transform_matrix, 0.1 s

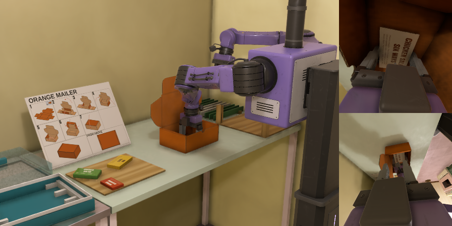R 555 -248 1078, 0 34 -94, -100 0 0, 40. L 541 -36 836, 0 0 -100, 100 0 0, 85. Base. Camera -733 1466 1554, 65 -70 -29, -73 -69 1
right matrix: 0.002 -1.000 0.003 0.555 -0.940 -0.001 0.342 -0.248 -0.342 -0.003 -0.940 1.078; gripper: 0.040
left matrix: 0.002 1.000 0.004 0.541 1.000 -0.002 -0.004 -0.036 -0.004 0.004 -1.000 0.836; gripper: 0.085
base: 0.000 0.000 0.000

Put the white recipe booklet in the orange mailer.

right matrix: 0.002 -1.000 0.002 0.555 -0.940 -0.001 0.341 -0.247 -0.341 -0.003 -0.940 1.078
left matrix: 0.004 1.000 0.006 0.542 1.000 -0.004 -0.004 -0.036 -0.004 0.006 -1.000 0.836; gripper: 0.094
